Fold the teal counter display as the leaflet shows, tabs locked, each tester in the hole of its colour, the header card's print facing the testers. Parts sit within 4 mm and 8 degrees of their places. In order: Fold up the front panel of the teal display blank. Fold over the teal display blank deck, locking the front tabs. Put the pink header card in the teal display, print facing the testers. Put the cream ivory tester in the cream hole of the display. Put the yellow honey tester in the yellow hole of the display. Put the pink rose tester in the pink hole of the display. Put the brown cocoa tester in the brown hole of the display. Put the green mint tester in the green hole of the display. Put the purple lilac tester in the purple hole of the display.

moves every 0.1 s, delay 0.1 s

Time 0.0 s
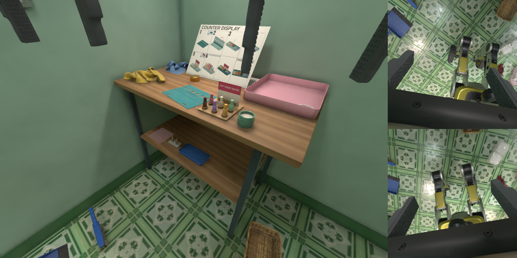C537 R531514296500600500596500473110e583474247 L455508309500600500596500473110e403478266

hold
R500498500 L500498500
R500492500e500492500 L500492500e500492500
R500484500e500483500 L500484500e500483500
R500478500e500479500 L500478500e500478500
R500474500e499478500 L500474500e502477500
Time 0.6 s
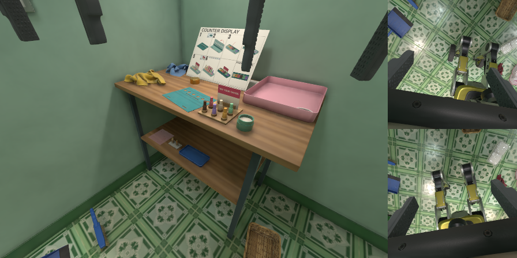C537 R531514296500600500596500473110e583475247 L455507309500600500596500473110e403479266

R500475500e499478500 L500475500e502478500
R500479500e500479500 L500479500e500480500
R500481500e500480500 L500481500e500480500
R500481500e500480500 L500481500e500480500
R500480500e500480500 L500481500e500480500
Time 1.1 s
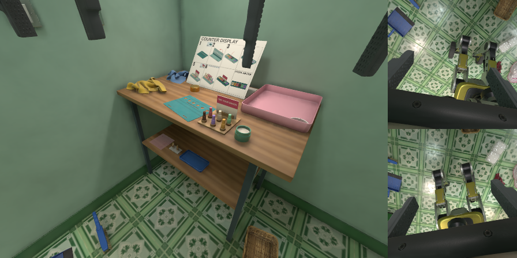C537 R531513296500600500596500473110e582474247 L455506309500600500596500473110e404479266

R500482500e501480500 L500482500e499481500
R500487500e502482500 L500487500e497483501
Le498491500
hold
hold
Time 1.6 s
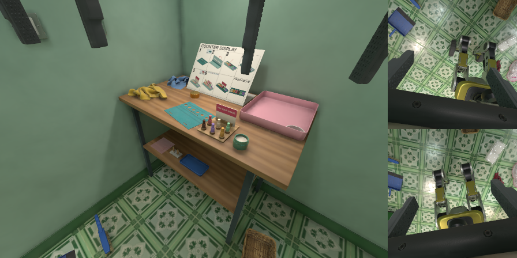C537 R531515296500600500596500473110e583474247 L455508309500600500596500473110e403478266

hold
hold
hold
B500500506
B500500518
B500500530
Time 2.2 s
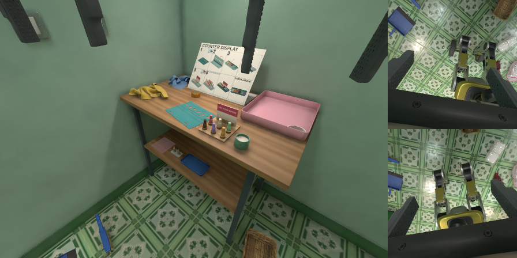C537 R531514296500600500596500473110e583474247 L455508309500600500596500473110e403478266

B500500541
R499500500 L499500500 B500500551
B500500560
L499500499 B500500566
B500500571
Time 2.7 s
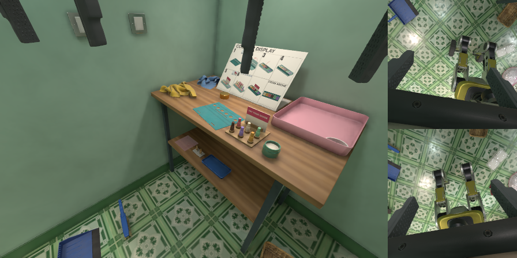C537 R531514296500600500596500473110e583474245 L455508309500600500596500473110e404478268

B500500574
B500500575
B500500574
L500499500 B500500570
B500500564
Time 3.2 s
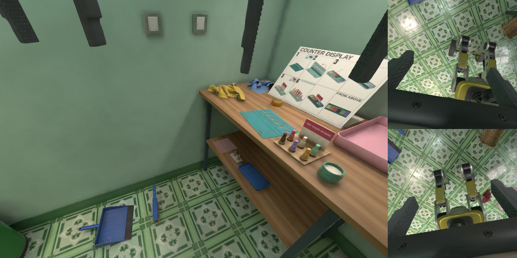C537 R531514296500600500596500473110e583474245 L455508309500600500596500473110e404478268

B500500557
B500500549
B500500538
B500500526
L501500500 B500500514
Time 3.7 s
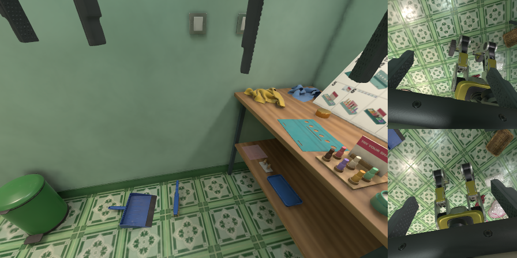C537 R531514296500600500596500473110e583474246 L455507309500600500596500473110e404478267

R501500500 L502500501 B502500504
B508500499
B517500497
B528500496
B537500494
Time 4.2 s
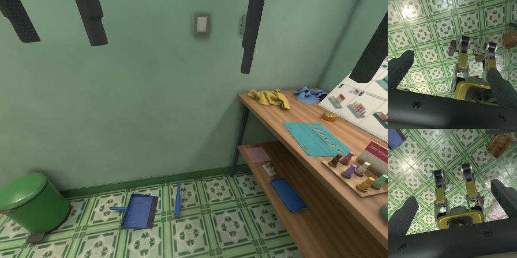C537 R531514296500600500596500473110e582474246 L455507309500600500596500473110e403478265

L500501501 B545500493
B551499492
B557499491
B562500490
B565500490
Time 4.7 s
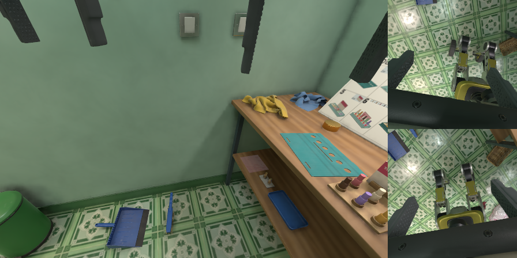C537 R531514296500600500596500473110e582474244 L455508309500600500596500473110e402478262

B566499490
B566499489
B565499489
B562499490
B557500491
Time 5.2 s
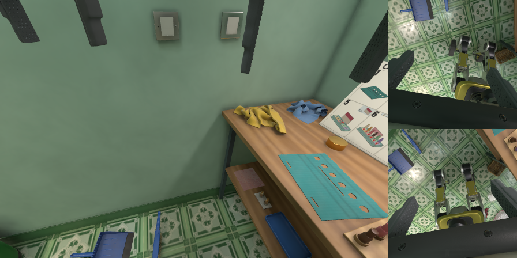C537 R531514296500600500596500473110e582474244 L455508309500600500596500473110e402478262

B552500492
B546500493
B538500494
B529500495
B520500496
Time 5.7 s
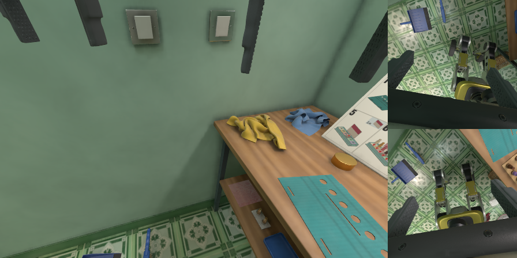C537 R531514296500600500596500473110e582474245 L455508309500600500596500473110e403478264

B510500498
B503500497
B500500489
B500500477
L501500501 B500500465
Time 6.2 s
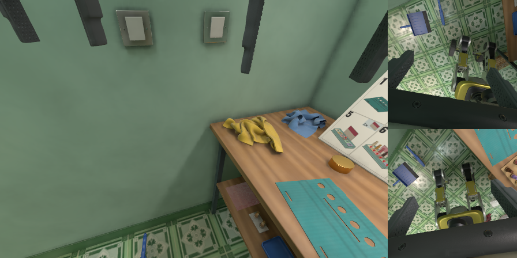C537 R531514296500600500596500473110e583474248 L455508309500600500596500473110e403478265

R501500500 B500500454
L501500500 B500500445
B501500438
R501500500 B501500432
B500500427
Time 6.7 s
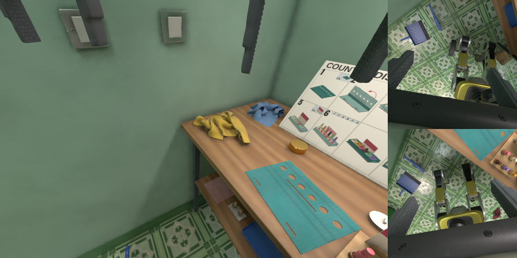C537 R531514296500600500596500473110e582474249 L456508309500600500596500473110e402478263

B500500425
B500500426
B500500428
B500500432
B500500437
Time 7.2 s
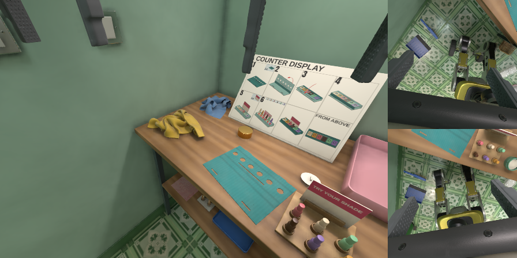C537 R532514296500600500596500473110e582474249 L456508309500600500596500473110e402478263

B500500445
B500500454
B500500465
B500500476
R499500500 L499500500 B500500488
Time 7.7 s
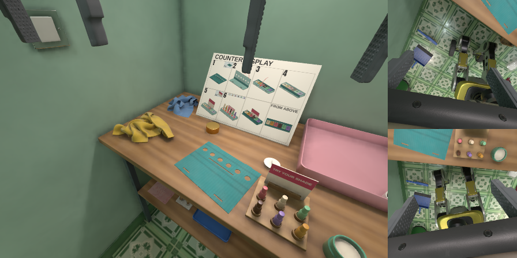C537 R532514296500600500596500473110e583474248 L455508309500600500596500473110e403478265

hold
hold
hold
hold
R500502501500499499500 L495508498500499500500
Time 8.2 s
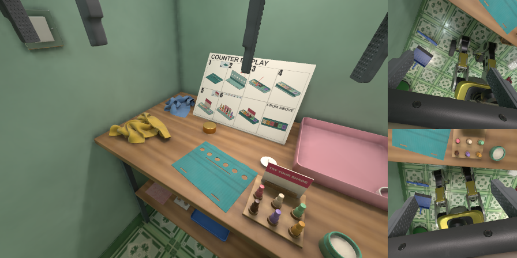C537 R531514296500600500596500473110e583474247 L455508309500600500596500473110e403478266

R499505502501498499493 L489517495500497500495
R497509504502496498500 L481527492500495500500
R496511506503495497490 L475535490500494500496
R495515508503494495500 L471540489500494500500
R495518509504492494491 L471541488500493501497
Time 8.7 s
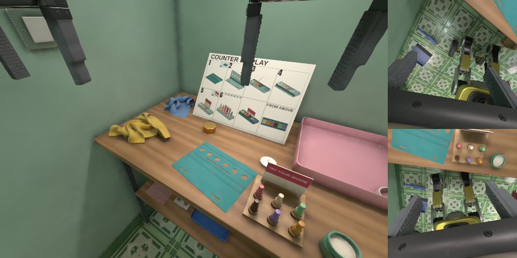C537 R530519298504600504598497479095e582474249 L446521305500600500598500481101e393487264

R495520510504491494500 L471541487500493501500e472540489
R494520510504491494491 L473540488499493501496e476539485
R495515508504493496500 L480531491499495500500e483536492
R497510506503495497500 L486520494500497500500
R499508504502496498500 L489515495500497501500e491533505
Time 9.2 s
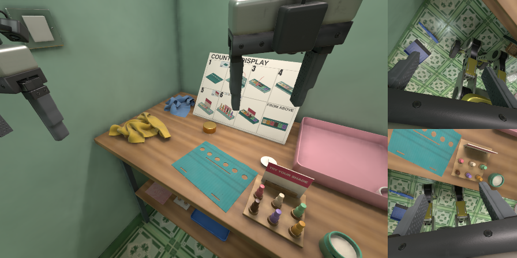C537 R527528303513598512599488493077e578475253 L432541299500600500600500492094e379509259

R498509504502497498500 L489516495500497501500e493530502
R497509504502497497491 L489516495500498501496e495515490
R496511505502495496500 L485522494499497501500e496490464
R496514507503493496500 L480530492499495501500e499477446
R495517509504492495491e490501505 L482535494500493500496
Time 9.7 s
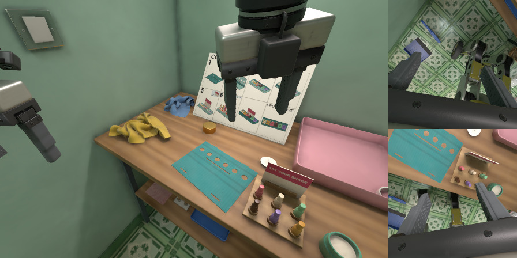C537 R526534306517597517598482501068e576476255 L425553296499600499600501498090e375519253

R494519510504492494500e488500506 L492539503500490500500
R493521511505491494491e488502508 L505536515500488500500
R493522512505490494500e488503508 L522522526500490501500
R494520511504491494491 L533509531500492501500
R495517510504493495500 L532503528500493500500
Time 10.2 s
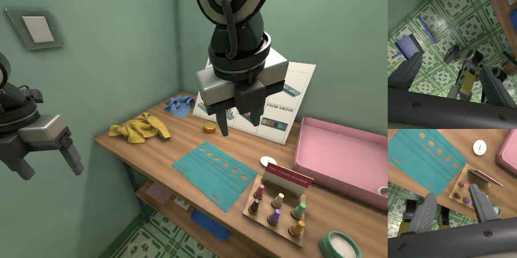C537 R522545311524593529594470516041e570477259 L428569303498600499599502516086e375519253

R495514508504493496500 L528501524500494500500
R495513507503493496492 L527500523500495500500e526543552
R495515508503493496500 L530500525500495500500e526517543
R495517508504493495491 L532500526501495500500e528503539
R494518509504492495500 L535500528501495500500e531499538
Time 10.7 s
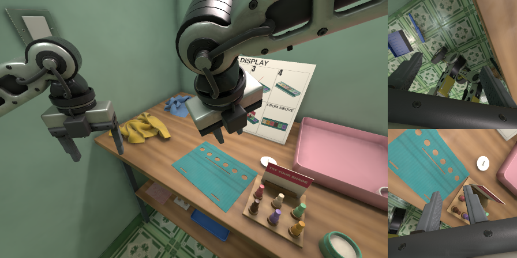C537 R519554316528588539588461526024e564479263 L445569317498600498596503527086e386544285

R493520510504491494491 L538500532500494500500e535497538
R493521511505491494500 L540500534500493500500e535493534
R493521511505490494493 L540500533500493500500e534486529
R493521509505490494500 L541501532501493500500e533479525
R494522509505490494494 L542502532501493500500e536477523
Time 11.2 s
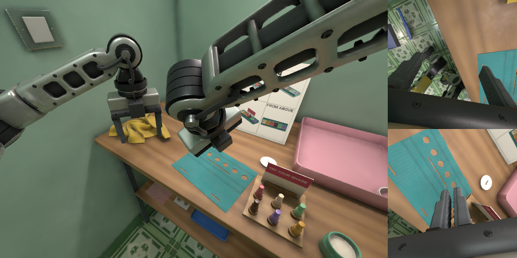C537 R516565322530581551577448536006e555482267 L466569335497600497592504539086e405540305

R495522508505490493500e487511510 L544502528500493499500e538478520
R496522507505490493500e492516514 L547503523500493499500e540477516
R497523506505491494500e496520515 L549505516501493499500e542484514
R497522505505491494500e497521515 L551507509501493499500
R497522503505490494500e498521514 L551510502500493499500
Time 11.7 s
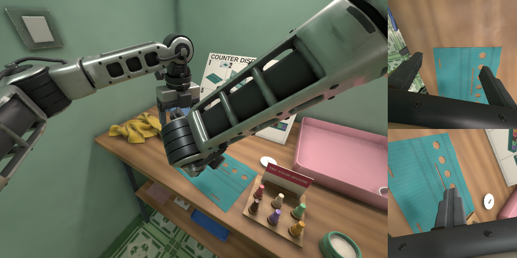C537 R513578326529571564562435544000e549490274 L491571348496600498585504552086e428528316

R498521503504491494500e499522514 L551513497500493499500
R499518502503493495500e502522513 L547519495500492500500
R499515501503494496500e504519511 L541526495500492500500
R500511501503496497500e504515508 L527526497500494499500
R500507501502497498500e504511505 L512522499500496499500
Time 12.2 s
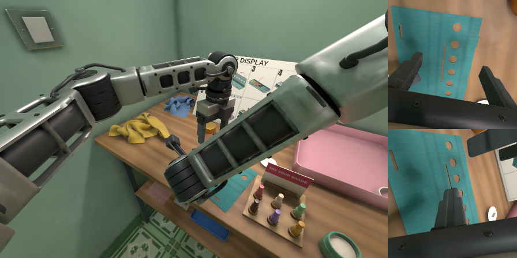C537 R512588327526564572549427547000e549502281 L516581346496600496577505564086e451531319

R499503500e503506503 L503514500
hold
hold
hold
R504510505e507512505 L499512499
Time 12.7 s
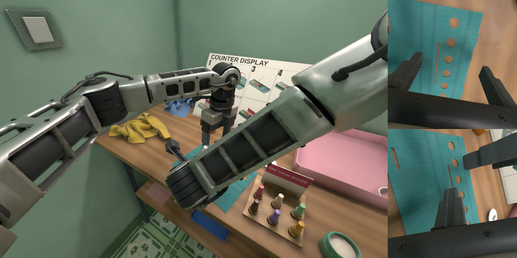C537 R512589327525563574547425547000e550505283 L518586346497600497575505566086e454534319

R508518510e513523509 L499523499
R508519510e514525509 L500526500
R505515506e513523507 L500522500
R502513502e509519505 L500517499
R501513500e505517504 L499513500
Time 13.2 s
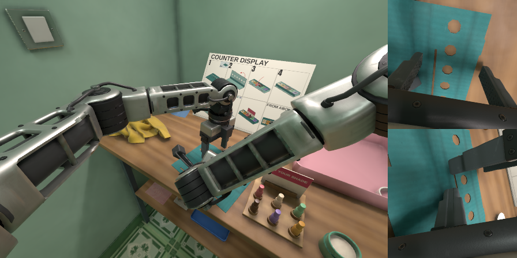C537 R515597331525563574547426547000e556515286 L518597346497600496575505566086e454539319

R500514500e504515503 L500508500
R500517500e503516503 L499505500
Re503512502 L497503498
L494502496
L494501496494500496500
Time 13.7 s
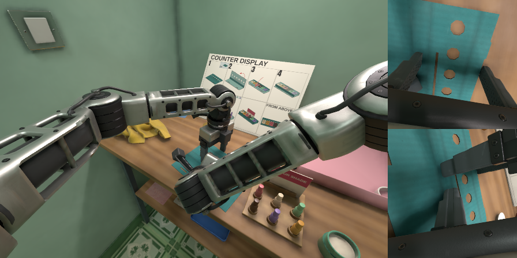C537 R515598332526560576546423544000e557520288 L517600346498600498575503566088e453541319

R501518500 L495500497489500492500
L496501497487500491500
L496501498486500491500
L496501499486500491500
L497500498487499492500
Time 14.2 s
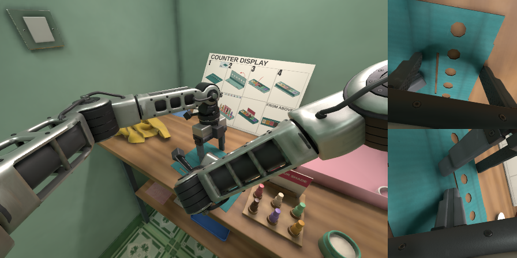C537 R515597332527559576546423544000e557520288 L516599345515597480575502566088e447545319

L498498496491496494500
L498496495495492497500
L497491494496491499500
L499486497497493499500
L498484499496496498500
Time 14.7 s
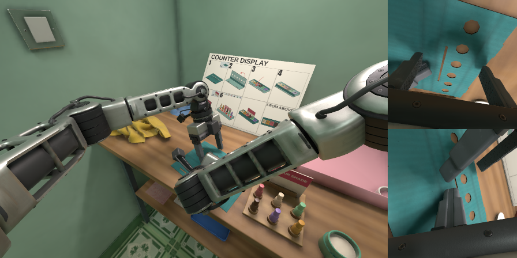C537 R516597332527559576546423544000e557520288 L516595343527592472567503574086e442547318

L497483500495499498494
L498484501495500499500
L500487502496500501480
L501491503498502501500
L501495504498504501478
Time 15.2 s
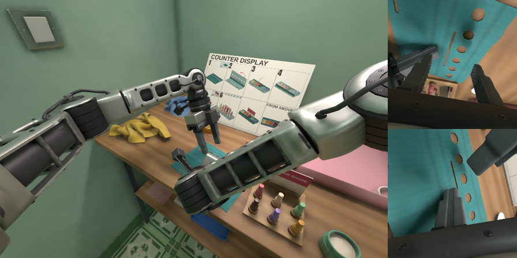C537 R515597332527559576546423544000e557520288 L515586342528590467566507575060e441544319

L501499504498504502500
L502501505498504501482
L504503507
L506503508499501501500
L504503506
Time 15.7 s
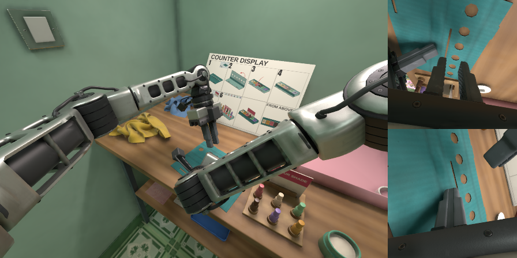C537 R515597332527559576546423544000e557520288 L516585344525589463570510571020e447542319

hold
hold
L500502502500500500480
hold
hold
hold
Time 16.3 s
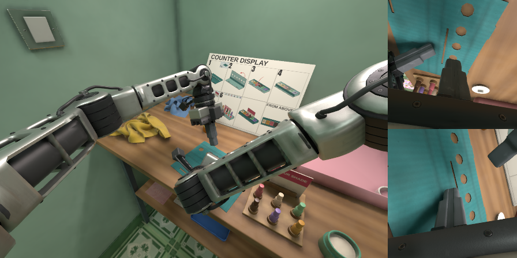C537 R515597332527559576546423544000e557520288 L517585345524590463570510570000e449542319

R500516500
R500508500
R500499499
R496497495
R492498492
R493505494
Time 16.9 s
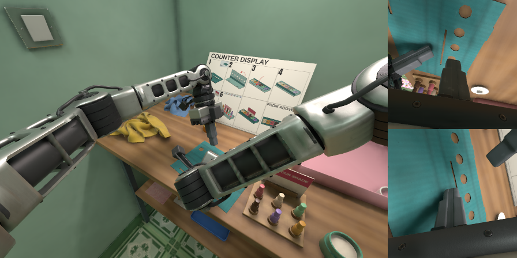C537 R515596330526562574547425547000e558518287 L517585344524589462570511570000e449542318

R498512498
R500511500 L501501500
hold
L500502501
hold
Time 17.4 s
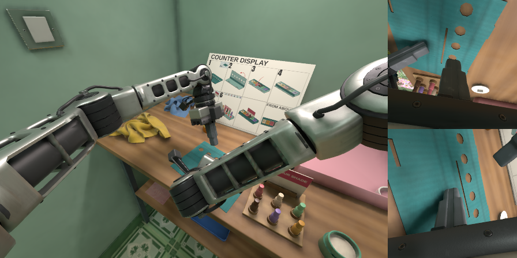C537 R513597329526561575547424546000e556520288 L517585345524590463570511570000e449542319

hold
hold
L500502502
L500502503
hold
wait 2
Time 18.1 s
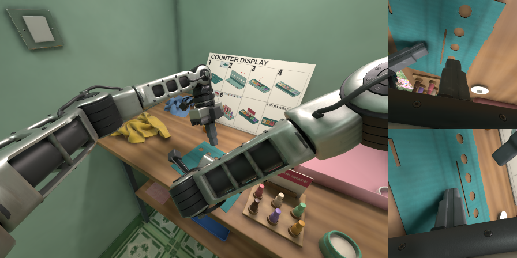C537 R513597329526561575546424545000e555520288 L517586345524590463570511570000e449542319

R501503499497498501500 L501502502506500503530
R502497498497497501500 L501503503512501507540
R505496501499498501500 L502507503514502509540
R506498505 L503514504514504510540
R505505505 L500521502514505511540
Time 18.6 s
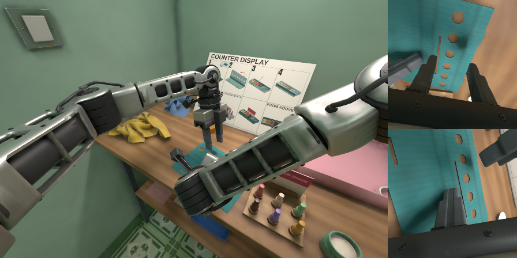C537 R515596329523562574546425548000e558518287 L518588346513597478571506570061e449540319

R502510502 L498524499513504510500
R500513500 L498521498510502508500
R500516500 L499517500507501506500
R500517500 L499513501
L498509501
